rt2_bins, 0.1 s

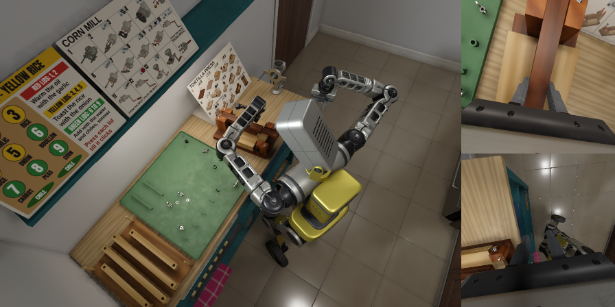R 310 -330 217, 0 1 -100, -89 -46 -1, 34. L 518 -13 133, 30 14 -94, 44 -90 1, 34. Base. Camera -167 470 1279, 44 -23 -87, -59 -80 -9

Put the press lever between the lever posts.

0 128 128 128 128 128 128 177 128 128 124 128 128 128 255 128 128 128
